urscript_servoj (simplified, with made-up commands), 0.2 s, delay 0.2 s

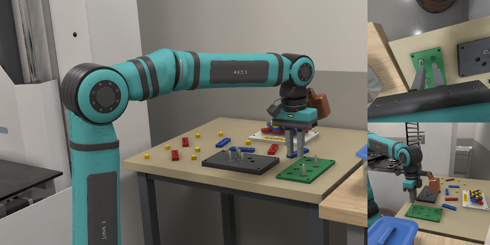R joints 11 0 98 1 82 -23, 648 -113 74, 0 1 -100, -21 98 1, 18. Camera -495 -1001 549, 63 74 -25, 74 -66 -8
servoj([0.1934, 0.0028, 1.7134, 0.0116, 1.4262, -0.4040])
rq_move(213)

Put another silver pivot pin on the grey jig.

servoj([0.2281, 0.0167, 1.7186, 0.0036, 1.4045, -0.4393])
